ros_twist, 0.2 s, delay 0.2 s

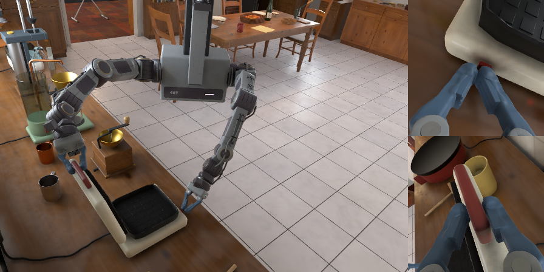R 663 -340 1225, 82 42 -39, 38 -91 -18, 14. L 550 -28 941, 58 -53 -61, -67 -74 0, 0. Camera 1316 -88 1791, -82 10 -56, 6 99 9

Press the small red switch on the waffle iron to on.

right_twist: {linear: {x: -0.013, y: -0.010, z: 0.006}, angular: {x: 0.00, y: 0.00, z: 0.00}}
right_gripper: {position: 0.058}
left_twist: {linear: {x: -0.075, y: 0.082, z: 0.077}, angular: {x: 0.00, y: 0.00, z: 0.00}}
left_gripper: {position: 0.040}
